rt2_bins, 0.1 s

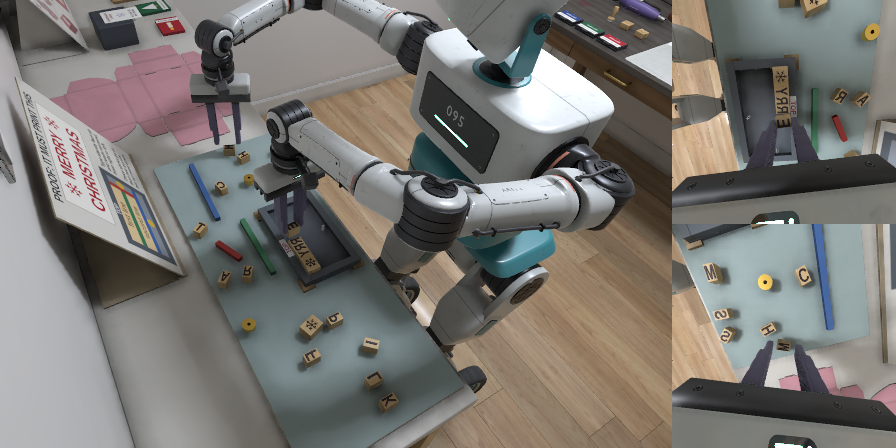R 453 -417 864, 0 0 -100, 93 -36 0, 40. L 430 -90 877, 0 0 -100, 99 14 0, 27. Base. Camera 692 503 1626, -35 -56 -75, -88 47 7

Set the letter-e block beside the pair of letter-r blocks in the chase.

0 128 128 128 128 128 128 175 128 128 127 129 127 126 209 128 128 128
